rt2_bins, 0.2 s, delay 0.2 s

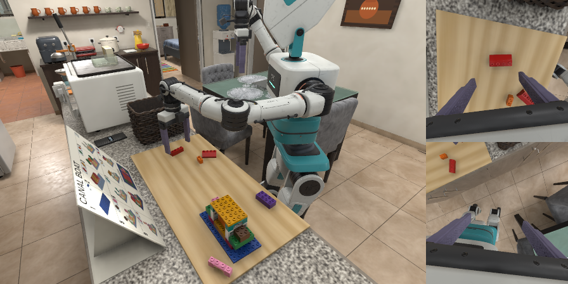R 275 -131 333, 0 0 -100, 0 -100 0, 128. L 568 138 76, -1 0 -100, -64 -77 0, 107. Base. Camera 416 982 601, 0 -85 -52, -100 2 -3

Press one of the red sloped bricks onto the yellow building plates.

0 128 128 128 128 128 128 0 130 124 125 128 128 126 42 128 128 128
